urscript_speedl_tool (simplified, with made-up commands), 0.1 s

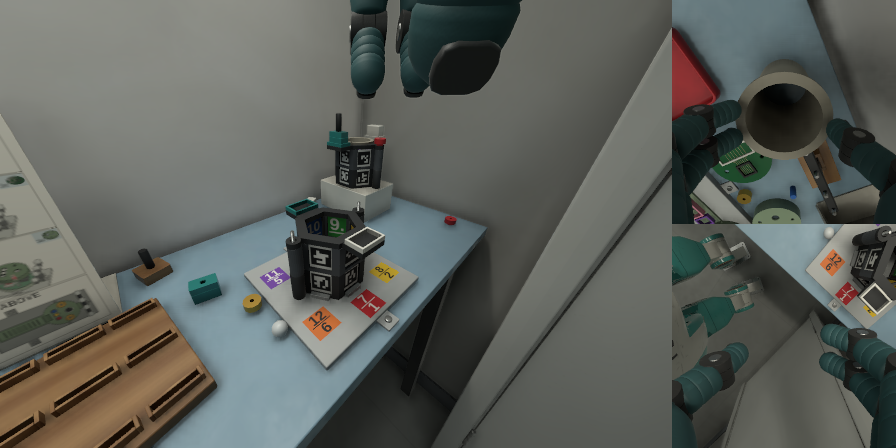R 25 -16 90, 1 100 0, 4 0 100, 53, tips 0 -35 145, 12 35 147, -12 34 146. L -810 153 -202, 1 100 0, -24 0 97, 62, tips 0 40 145, 12 -39 146, -12 -39 146. Base. Head -14 30. Camera 274, 0 50 87, 100 0 0

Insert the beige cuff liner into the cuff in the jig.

right: speedl(in_tool([0.000, 0.000, 0.000, 0.00, 0.00, 0.00]), a=5)
right: rq_move(147)
right: set_thumb([0.000, 0.000, 0.000])
right: set_index([0.000, 0.000, 0.000])
right: set_middle([0.000, 0.000, 0.000])
left: speedl(in_tool([-0.001, 0.002, 0.021, 0.00, 0.00, 0.00]), a=5)
left: rq_move(129)
left: set_thumb([0.000, 0.000, 0.000])
left: set_index([0.000, 0.000, 0.000])
left: set_middle([0.000, 0.000, 0.000])
set_base([0.000, 0.000, 0.00])
set_head([0.00, 0.00])
